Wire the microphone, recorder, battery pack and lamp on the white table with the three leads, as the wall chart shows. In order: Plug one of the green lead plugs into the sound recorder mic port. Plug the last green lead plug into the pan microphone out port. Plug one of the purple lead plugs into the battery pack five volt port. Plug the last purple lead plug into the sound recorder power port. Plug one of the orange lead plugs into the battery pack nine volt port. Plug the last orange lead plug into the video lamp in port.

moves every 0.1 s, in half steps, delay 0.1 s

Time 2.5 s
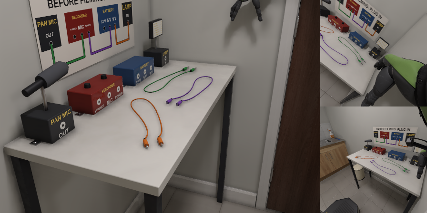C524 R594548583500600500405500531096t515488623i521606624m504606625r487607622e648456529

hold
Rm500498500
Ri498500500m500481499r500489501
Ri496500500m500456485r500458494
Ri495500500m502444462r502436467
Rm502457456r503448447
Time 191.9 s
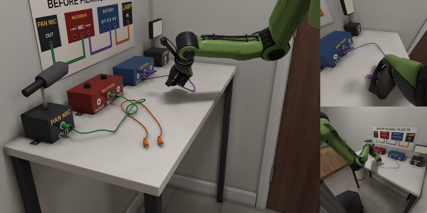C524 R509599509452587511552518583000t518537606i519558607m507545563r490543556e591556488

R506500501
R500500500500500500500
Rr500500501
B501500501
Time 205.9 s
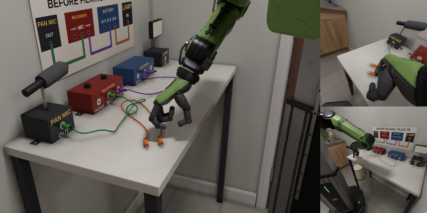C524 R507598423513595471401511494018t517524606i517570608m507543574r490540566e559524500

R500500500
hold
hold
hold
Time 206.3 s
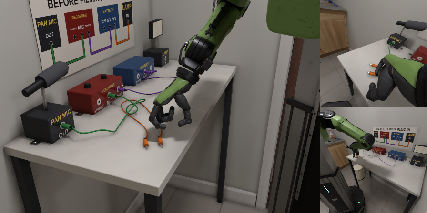C524 R507598423513595471401511494018t517524606i517570608m507543574r490540566e559524500

hold
hold
hold
hold
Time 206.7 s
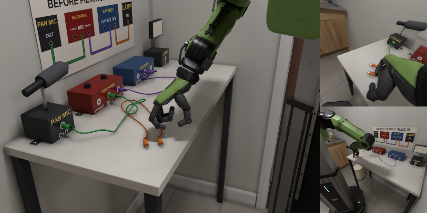C524 R507598423513595471401511494018t517524606i517570608m507543574r490540566e559524500

hold
hold
hold
hold
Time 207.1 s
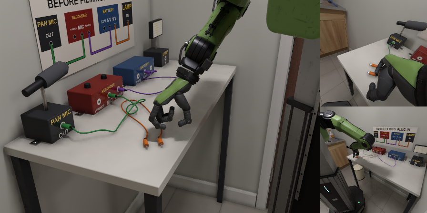C524 R507598423513595471401511494018t517524606i517570608m507543574r490540566e559524500

hold
hold
R500500498
hold
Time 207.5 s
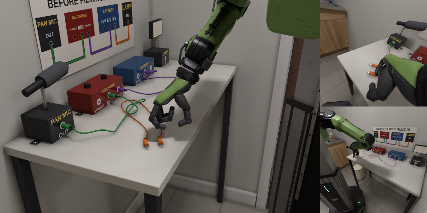C524 R507598423513595471401511494018t517524606i517570608m507543574r490540566e560525500

hold
hold
R490508498497500503500t500505500i500495500
R480518497494500507500
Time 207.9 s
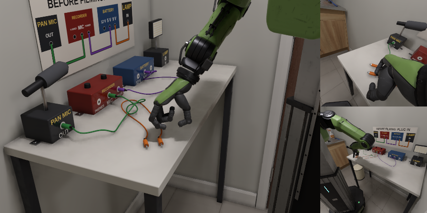C524 R506598422512595470401510494017t517525606i517569608m507543574r490540566e560525499

R474526496494500509500
R470532495493500511500i500497500
R477530494492502508500
R486526497492502506500t500501500i500498500
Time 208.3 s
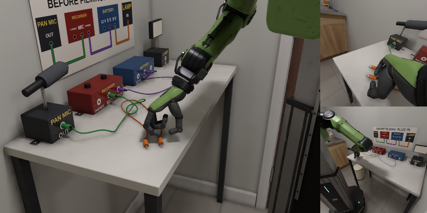C524 R500604422505593465400503494010t517529606i518565608m507543574r490540566e565532495

R494524499495502505500t500499499i500498499
R498522500495502503500t501502499i501495498m500500498r500500498
R500516498t501500500i500499500m499500500r500500501
R500510500498502501500t500503499i500497499m500500499r500500499
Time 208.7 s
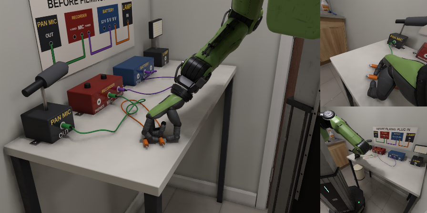C524 R500609421503592462400501495007t518530605i518561607m507543573r490540565e568535493

Rt499500501i499503502m500500502r500500501
Rt499503502i500498502
Rt499504502i500497502
hold
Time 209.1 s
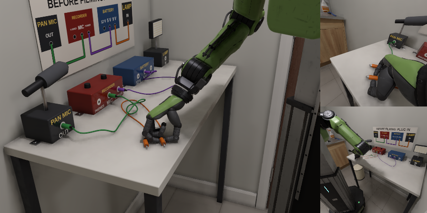C524 R499609421502592460400500495005t518532605i518560607m506543574r490540566e569535492

R501508502t500504501i501496501
Rt500500499i500499500
Rt500503498i501496498m500500498r500500498
Rt500507496i501493496m500500497r500500497
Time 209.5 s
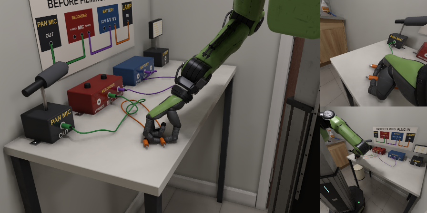C524 R499609421502592460400500495002t518534605i519558607m506543574r490540565e569536492

Rm500500497
Rt500508497i501493497m500500497r500500497
Rm500500497r500500497
Rm500500497
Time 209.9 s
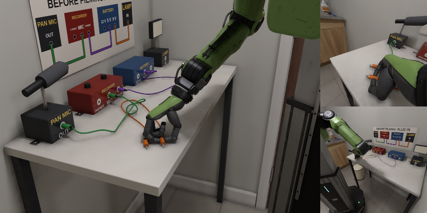C524 R499609421502592460400500495000t518535605i519557606m507543570r490540561e569536491

Rt500508497i501493497m500500497r500500497
hold
R501504504m500500497r500501497
R501500504502500499500
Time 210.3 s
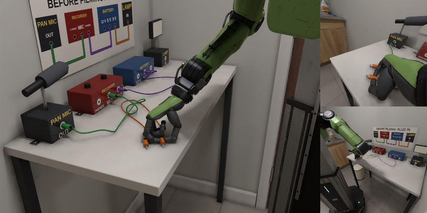C524 R499609421502592460400500495000t518535605i519557606m507543567r490540559e569536492

R503492505503500497500m500500497
R503478505505500495500r500501499
R497464503507498496500t500505498i501495499m500501498
R488458505511500497500t500502499i500497500r500501499
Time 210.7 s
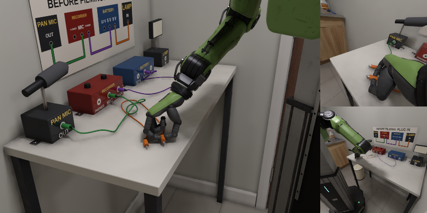C524 R499605422505593464400503495000t518535606i519557607m507544564r490542557e564532495

R477462511515502498500m500501499r500501499
R455474522516506502500r500501500
R434486531517510506500
R421496536516516508500
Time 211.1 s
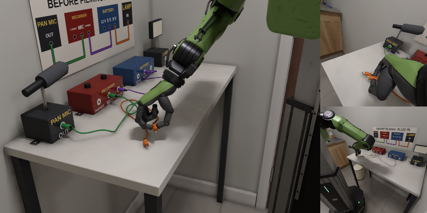C524 R490599427503597475400503499001t518535606i518557608m507545563r490543556e551527499

R418500537514518510500t500504499i501495498
R435500529510516509500t500505498i501494497
R456498518507510506500t500507497i501494497
R477498509503506503500t501506498i501495498r500500499
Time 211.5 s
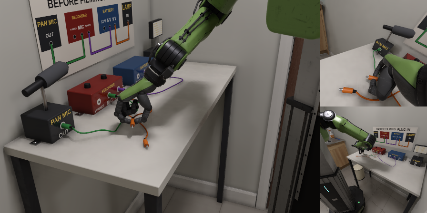C524 R477599433495598482401497510001t518534606i519557608m507545563r490543556e544529498

Rt501505498i501496498
hold
R499500498r500500501
hold
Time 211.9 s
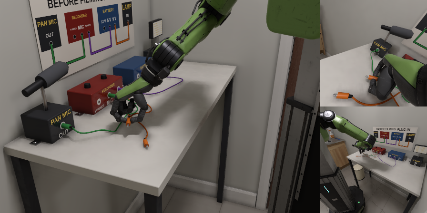C524 R476599434494598483401496511001t518534606i519557608m507545563r490543556e544530498

hold
B500500499
R500500500500500500500 B500500494
B500500483
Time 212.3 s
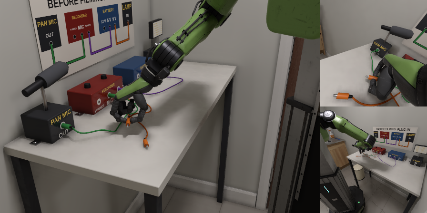C524 R476599434494598483401496512001t518534606i519557608m507545563r490543557e545530498

B500500470
B500500458
B500500448
B500500438
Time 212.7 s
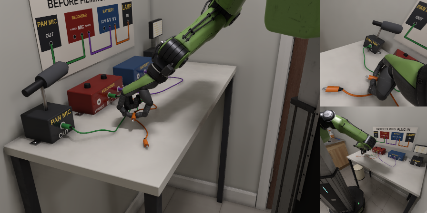C524 R480599444493598483402496521001t518534606i519557608m507545563r490543557e552530500

R502500500 B500500431
B500500426
B500500423
R500498500 B500500421
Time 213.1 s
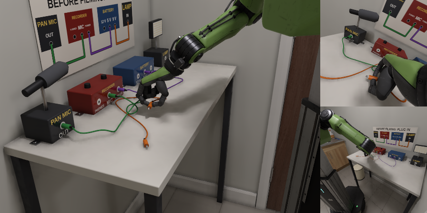C524 R493599465490598485409497541001t518534606i519557608m507545563r490543557e574529505

B500500422
R500500500 B500500424
B500500429
B500500436
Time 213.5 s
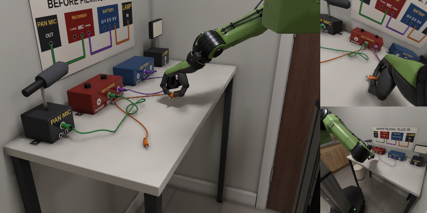C524 R511599484487598488420497560001t518534606i519557608m507545563r490543557e599529505

B500500443
B500500454
B500500465
R498500500 B500500477
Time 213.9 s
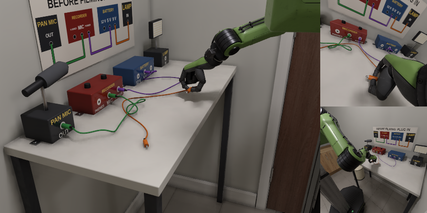C524 R526599495485598490431497572001t518534606i519557608m507545563r490543557e618529501

R497500497 B500500489
hold
hold
hold
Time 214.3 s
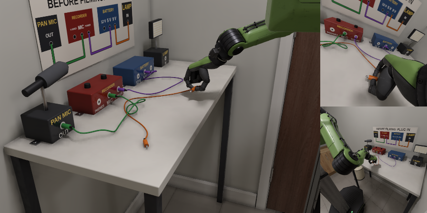C524 R529599496484598491433496574001t518534606i519557608m507545563r490543557e623530498

hold
R492500525502510500500
R480500553506522501500
R469500581507534504500
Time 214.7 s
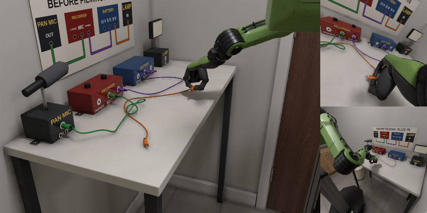C524 R527599502483598494439494579001t518534606i519557608m507545563r490543557e621531499

R463500598506544508500
R460498608506550510500
R460498609503554511500t501506497i501495497
R459498611501558513500t501507497i501494497r500500499
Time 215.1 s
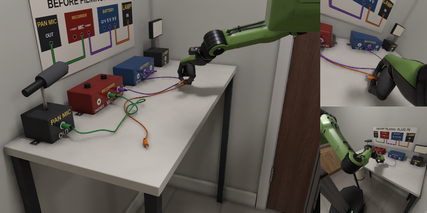C524 R519599523477597504470489595001t518535606i519557608m507545563r490543557e611540498

R459496613498562514500t501508496i501493496
R459496611496562516500t501509496i501492496
R462496610494562515500t501510495
R464496609492562516500
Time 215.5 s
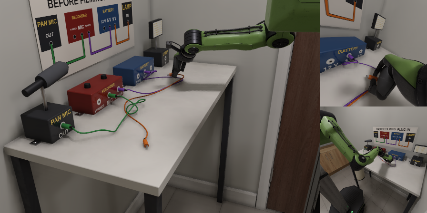C524 R511600544471595512510491599001t518535606i519557608m507545563r490543556e598547497

R468494601492558516500i502492495
R476494578492544515500
R485496552495530511500
R496496526
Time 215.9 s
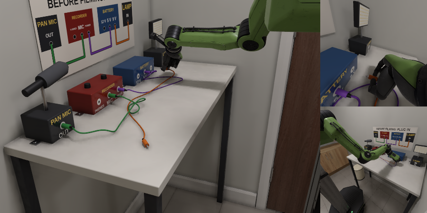C524 R504600563466593517545500589000t519535606i519557608m507545563r490543556e577550497

R501496511500504502500t500508496i500493496
Rt500505498i500495498m500501499
R502498500t500504498i500496499m500501500
Ri501496498
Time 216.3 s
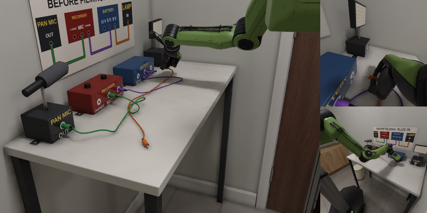C524 R504599565465592518549502587001t519535607i518557608m507545563r490543556e573549498

R500498500500500500500m500500501
Rr500500501
hold
hold
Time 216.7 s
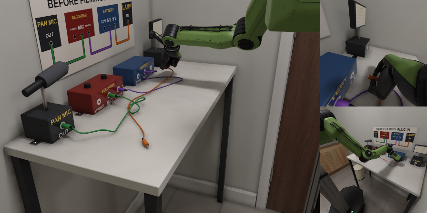C524 R504599565465592518549501587001t519535606i519557608m507545563r490543556e573549498

hold
hold
R486504505498500501500
R471508509495498503500
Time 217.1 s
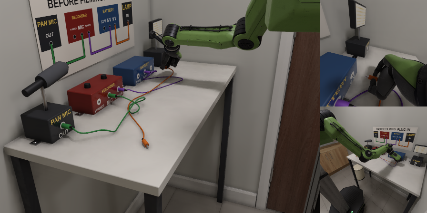C524 R504599565465592518549502587001t519535606i519557608m507545563r490543557e573549498

R462508511495498503500
R466508510495498503500
R473504508496498501500
R482500508498500501500
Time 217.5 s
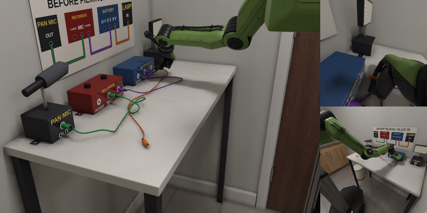C524 R496601567463592514548506588001t519535606i519557608m507545563r490543557e565548497

R488498505498500501500
R491500504
hold
hold
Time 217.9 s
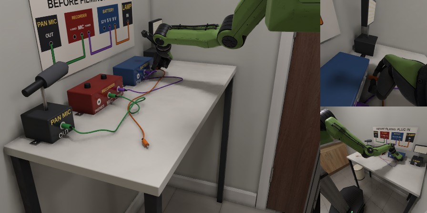C524 R494601568463592512548508588001t518535606i519557608m507545563r490543557e560547497

R500498500
hold
hold
hold
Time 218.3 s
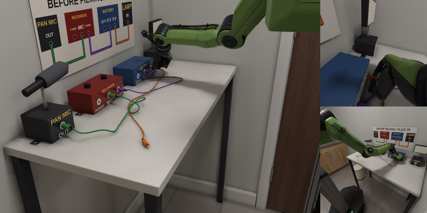C524 R494601568462592512547508588001t518535606i519557608m507545563r490543557e561547497

hold
R498500501500502502500t500507496i501493496m500499501
R494498500t501511494i502490494
R492498500498502501500m500499500
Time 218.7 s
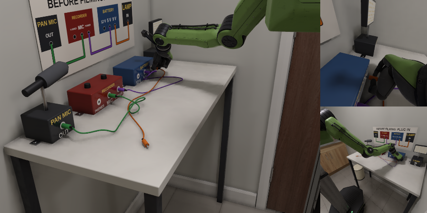C524 R493601568462592512548508587001t517535606i519557608m507545564r490543557e560547497

R491498502t502513493i502488493m500500499r500500499
R491498504498502501500t502515491i502486491
R487498503498502501500t503517490i502483489m500501499
R487496501498502501500t504519488i500481486
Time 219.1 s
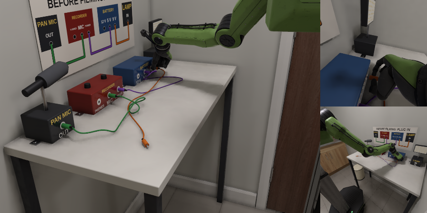C524 R492601569462592511550510586000t516536606i520557608m507545563r490543556e558546497

R489494501t506521486i504480485
Rt506522486i505479485
R489494501500502502500
R487498501498502501500
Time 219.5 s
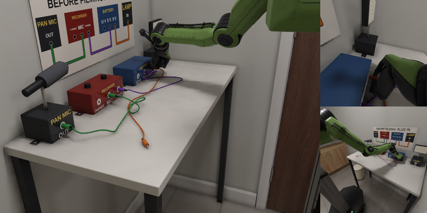C524 R492601568462592511551511585000t516536606i518557608m507545563r490543556e557546497

R487500503
R488500507
R487498509500500502500
R487496509
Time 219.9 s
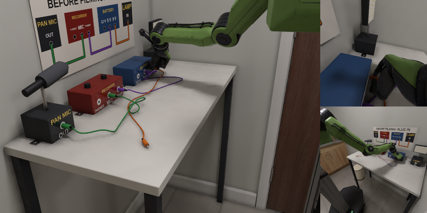C524 R492601569462592510551512585000t516536606i518557608m507545563r490543556e556546497

R485492509
R484492506500502502500
R485494502498502501500
R485496500
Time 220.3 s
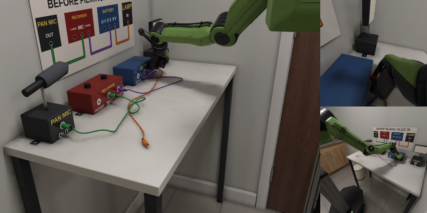C524 R491601569461592510552513584000t515536606i518557608m507545563r490543556e555545497

R487498503500500502500
R487498503500500502500
R486496505
hold
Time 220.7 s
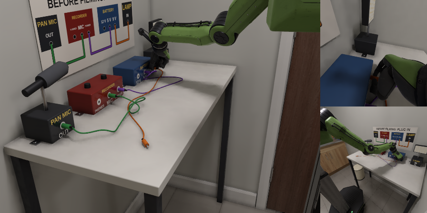C524 R491601569461592510553514584000t515536606i518557608m507545563r490543556e553544497

hold
hold
R495496503504494499500
R502496499509488498500
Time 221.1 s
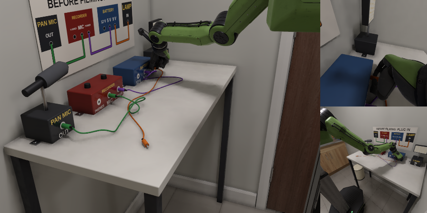C524 R491601569461592510552513585000t515536606i518557608m507545563r490543556e554545497

R506496500509486496500t505521485
R508496500507490498500
R506496500504494499500t503520487i504480486
R506496500502498499500t503521486i505480485
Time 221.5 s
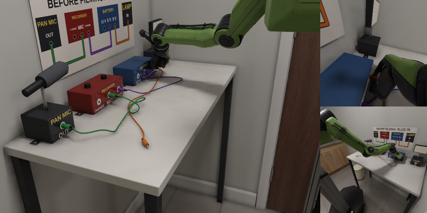C524 R491601569462592511545508589000t517536606i518557608m507545563r490543556e559547497

Rt503522485i505479484
Ri505479483
hold
hold
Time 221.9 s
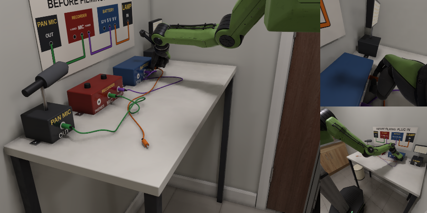C524 R491601569462592511544507589000t517536606i518556609m507545563r490543556e559547497

hold
Rt501512493i502488493
Rt500501500i500499500
Rt500498500i499501500
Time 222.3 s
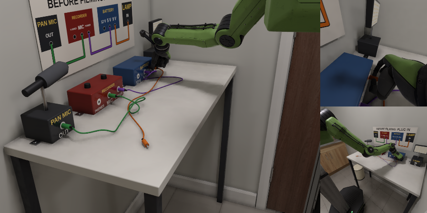C524 R492601569462592511545507589000t517535607i524557610m507545563r490543556e559547498

R499496496t500497499i495503499
R497500495500500500500t500496499i498504499
Rt500493501i498508499m500499503r500499502
Rt500496500m500499506r500499505
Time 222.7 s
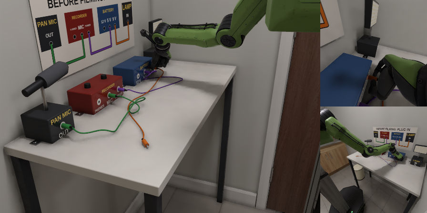C524 R492600569462592511545508589007t517531606i518561608m507545563r490543556e560547497

R500500500i499504499r500499505
Rm500500506r500499505
Rm500500506r500499505
R502494500r500499505
